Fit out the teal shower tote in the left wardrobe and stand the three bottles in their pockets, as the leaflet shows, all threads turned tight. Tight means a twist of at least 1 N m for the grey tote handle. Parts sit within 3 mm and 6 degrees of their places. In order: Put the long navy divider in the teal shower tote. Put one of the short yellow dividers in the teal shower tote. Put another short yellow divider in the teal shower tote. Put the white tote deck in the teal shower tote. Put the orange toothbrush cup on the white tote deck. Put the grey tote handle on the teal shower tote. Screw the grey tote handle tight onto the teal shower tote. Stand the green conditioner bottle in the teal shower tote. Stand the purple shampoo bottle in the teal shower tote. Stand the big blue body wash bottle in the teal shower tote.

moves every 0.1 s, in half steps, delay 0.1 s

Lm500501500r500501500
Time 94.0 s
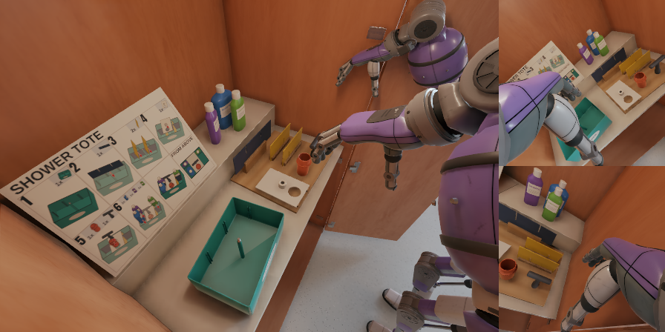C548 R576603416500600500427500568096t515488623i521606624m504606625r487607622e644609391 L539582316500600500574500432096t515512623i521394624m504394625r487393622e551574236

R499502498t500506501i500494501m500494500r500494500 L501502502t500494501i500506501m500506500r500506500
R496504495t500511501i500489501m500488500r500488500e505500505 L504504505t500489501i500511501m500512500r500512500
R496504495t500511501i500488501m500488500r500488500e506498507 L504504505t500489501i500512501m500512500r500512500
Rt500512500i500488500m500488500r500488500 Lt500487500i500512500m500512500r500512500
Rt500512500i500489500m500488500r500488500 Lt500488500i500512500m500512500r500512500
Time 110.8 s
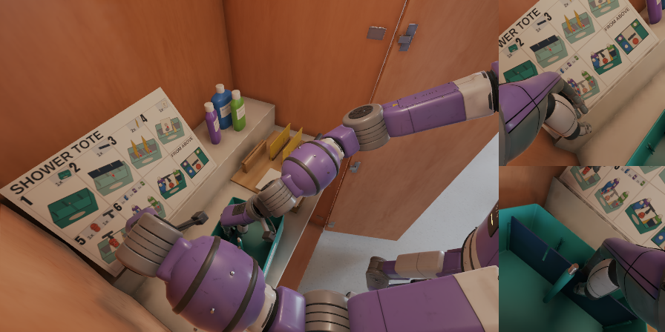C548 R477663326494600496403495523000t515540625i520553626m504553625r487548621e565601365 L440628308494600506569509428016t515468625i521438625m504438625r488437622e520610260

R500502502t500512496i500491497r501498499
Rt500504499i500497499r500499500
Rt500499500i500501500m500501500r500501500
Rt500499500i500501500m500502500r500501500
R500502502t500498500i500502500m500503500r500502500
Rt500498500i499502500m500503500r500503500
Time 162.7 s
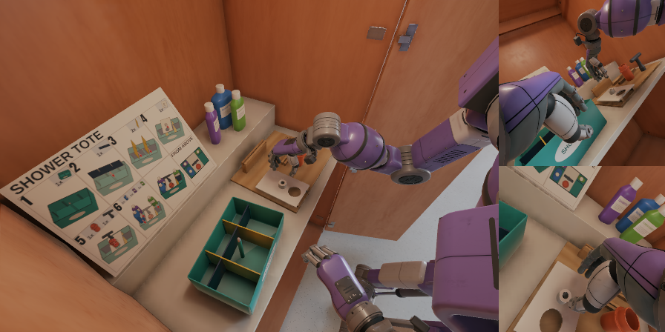C548 R517649375500600500417500556045t515517624i521576626m504577625r487577622e604635361 L531647298476581553533559426026t515473624i521432625m504433625r487433622e605610210

R498522498
R498546498
R500566498
R500566500
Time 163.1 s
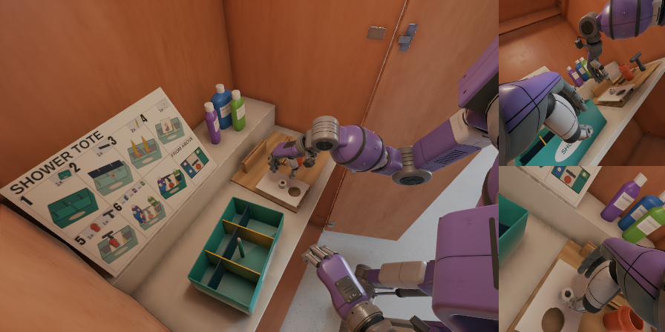C548 R516655374500600500417501556045t515517624i521576626m504577625r487577622e606636359 L531647298476581553533559426026t515473624i521432625m504433625r487433622e605610210

R502562500
R502552500t500504500i500496500m500497500r500497500
R500530500t500506500i500494500m500495500r500495500
Rr500495500
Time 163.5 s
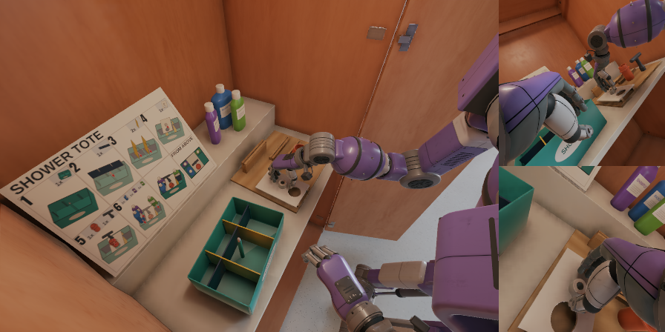C548 R516667374501600500417501556042t515519624i521575626m504575625r487576622e610636357 L531647298476581553533559426026t515473624i521432625m504433625r487433622e605610210

R500502500t500505500i500494500m500495500r500495500
R500502500t500504500i500494500m500495500r500495500
R500504500t500504500i500494500m500495500r500495500
Rt500504500i500494500m500495500r500495500
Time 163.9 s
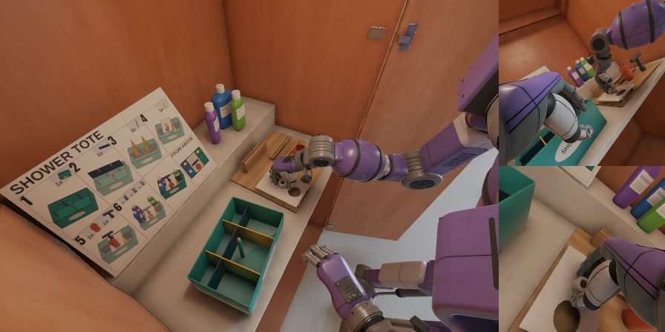C548 R516667374500600500417500556030t515524624i521568626m504570625r487570622e610636357 L531647298476581553533559426026t515473624i521432625m504433625r487433622e605610210

R500502500t500504500i500494500m500495500r500495500
R500502500t500505500i500493500m500495500r500495500
Rt500500499i500499500m500495500r500495500
R500500500t500505499i499496499m500499500r500493500
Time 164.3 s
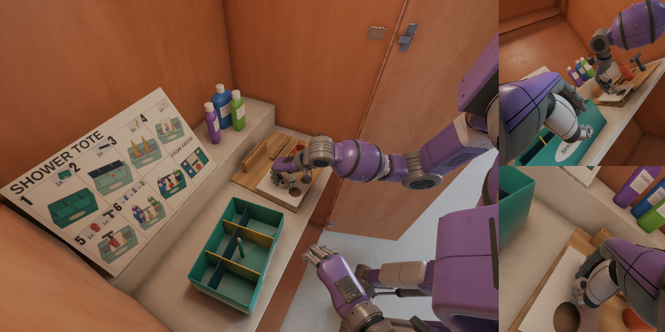C548 R516668374500600500417500556021t515527625i522562626m504564626r488563622e610636357 L531647298476581553533559426026t515473624i521432625m504433625r487433622e605610210

R500490500t501512497i499493497m500498499
R500476500t502517495i499491496m500498498
R500456500m500496498
R500438500t502516496i499490497m500494498r500499500
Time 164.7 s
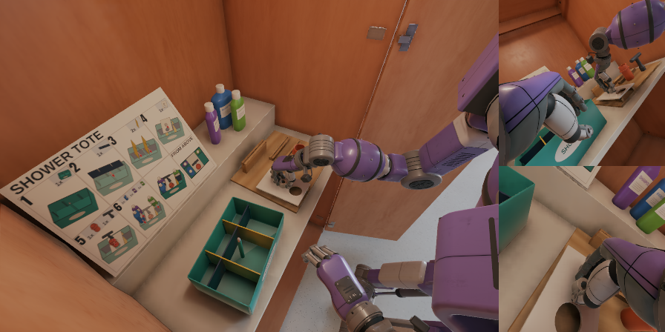C548 R516666374500600500417500556019t515529624i521561626m504564626r487557622e609636358 L531647298476581553533559426026t515473624i521432625m504433625r487433622e605610210

R500420500t502516496i499488497m500493498
R500410500
R498416500
R498438500
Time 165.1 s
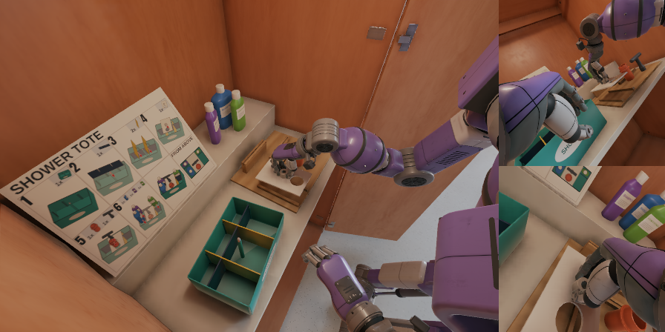C548 R516648374500600500417500556018t515529624i521561626m504564626r488556622e602635361 L531647298476581553533559426026t515473624i521432625m504433625r487433622e605610210

R500466500
hold
hold
hold
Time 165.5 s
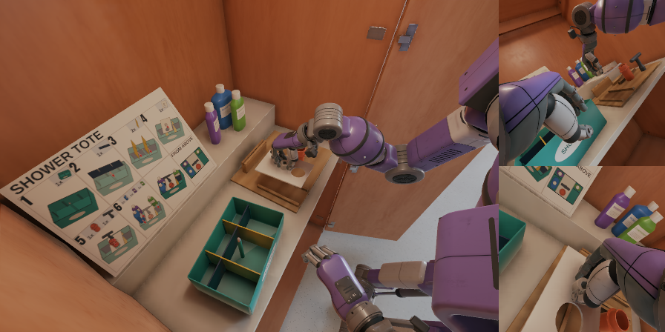C548 R516642374500600500417500556018t515529624i521561626m504564626r488556622e600634361 L531647298476581553533559426026t515473624i521432625m504433625r487433622e605610210

R489492481500498500500e489494515
R475484459502496500500e473490518
R460486434502496500500e457486511
R449494413502494500500e444480509
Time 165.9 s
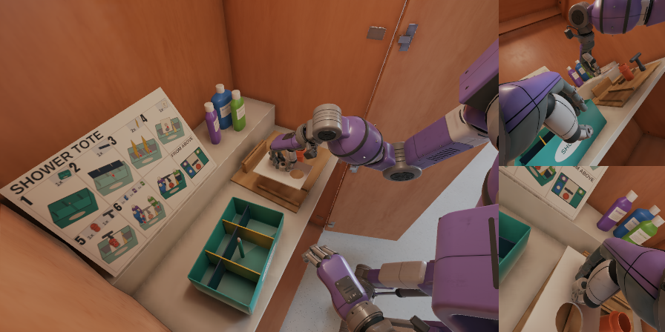C548 R513640369500600501416500555018t515529624i521561626m504564626r488556622e595632364 L531647298476581553533559426026t515473624i521432625m504433625r487433622e605610210

R442498399502494500500t501517495e435474514
R442500401502494500500e430476500
R442500401500494502500e432482472
R444500399500492500500e437488448
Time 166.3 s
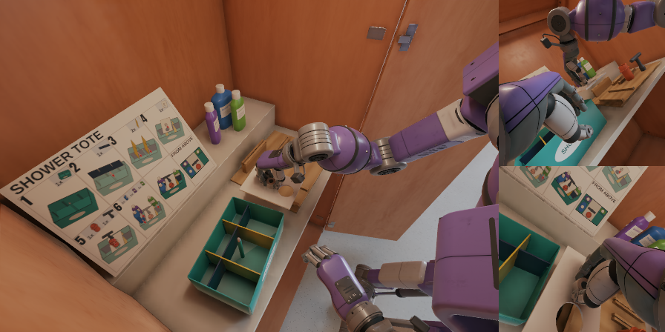C548 R503640352500600502414499552018t514529624i521561626m504564626r488556622e585628365 L531647298476581553533558426026t515473624i521432625m504433625r487433622e605610210

R444500397500492500500e438486438
R444500399500492500500e435476448
R444498403502494502500e430462470
R444498403502494502500e427448480
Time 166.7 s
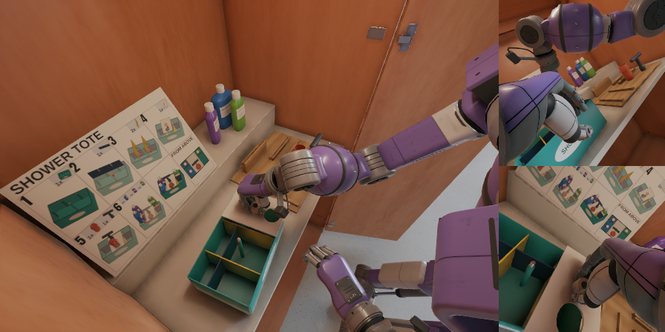C548 R490640329501600503412499547018t514529624i521561626m504564626r488556622e567623353 L531647298476581553533558426026t515473624i521432625m504433625r487433622e605610210

R453498421502494502500e437452484
R466498442e455462487
R484500471e478480493
hold
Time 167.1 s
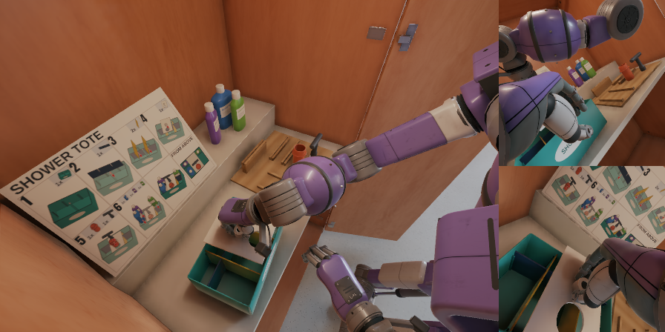C548 R481641316500600505410498544018t514529624i521561626m504564626r488556622e558616350 L531647298476581553533558426026t515473624i521432625m504433625r487433622e605610210

R500500500
hold
R500502500
R500512500500502500500e498496508
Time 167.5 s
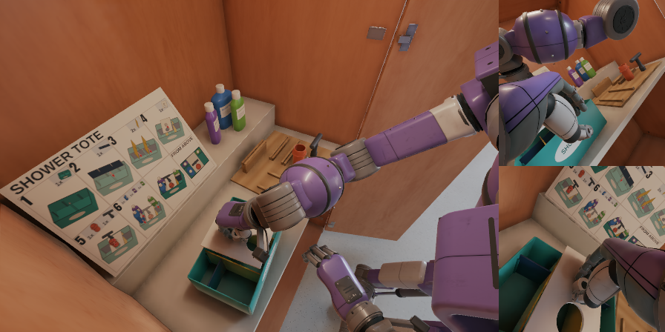C548 R481640314500600504410498544018t514529624i521561626m504564626r488556622e557615350 L531647298476581553533559426026t515473624i521432625m504433625r487433622e605610210

R500522500500504502500e497494514
R500526500e497494514
R500526500498502500500e499496510
R500522500e498496508
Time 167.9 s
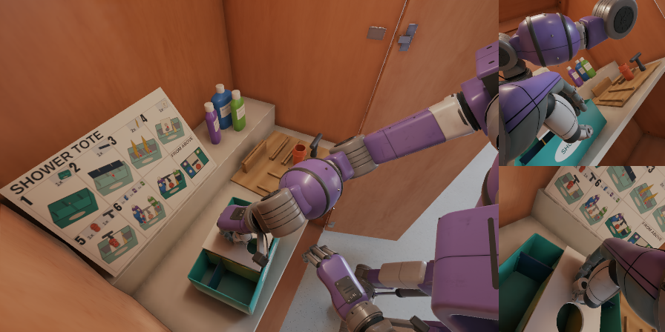C548 R481645314499600504411497546018t514529624i521561626m504564626r488556622e557614352 L531647298476581553533559426026t515473624i521432625m504433625r487433622e605610210

R500520500e498496508
R500516500e496494508
R500512500i500489496m501493496e496494508
R500508500e496496506
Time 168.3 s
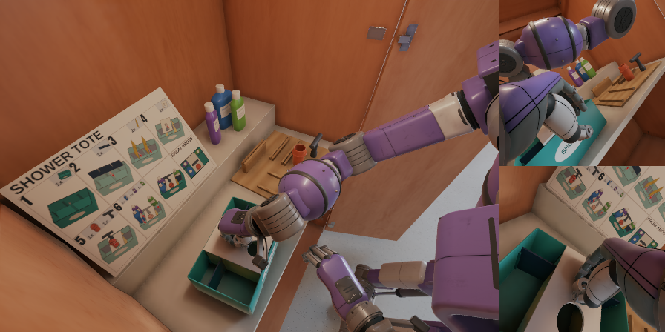C548 R481649314499600504411497546018t514529624i521561626m504564626r488556622e557613354 L531647298476581553533559426026t515473624i521432625m504433625r487433622e605610210

hold
hold
hold
R500506502498500498500
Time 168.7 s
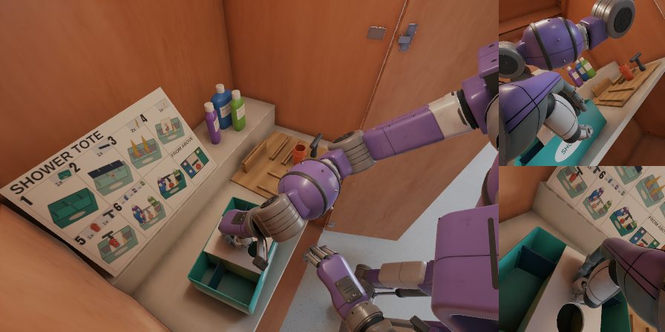C548 R481649314499600504411497546018t514529624i522560626m504564625r488556622e556612354 L531647298476581553533559426026t515473624i521432625m504433625r487433622e605610210

R498512502494502498500e500498508
R498512502e501496510
hold
hold
